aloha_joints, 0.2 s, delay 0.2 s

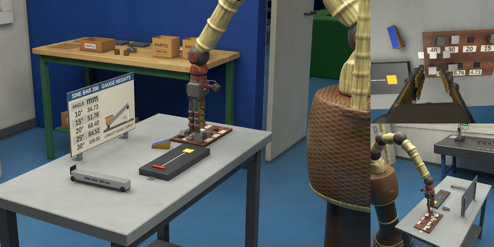R joints -5 43 28 76 0 32 -3, 673 54 79, 0 0 -100, 14 -99 0, 44. Torso joints 417. Camera -655 1822 777, 59 -75 -30, -79 -62 0
[-0.082, 0.750, 0.489, 1.326, 0.002, 0.567, -0.057, 0.33, 0.417]

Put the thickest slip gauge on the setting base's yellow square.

[-0.079, 0.797, 0.501, 1.299, 0.009, 0.529, -0.066, 0.14, 0.417]
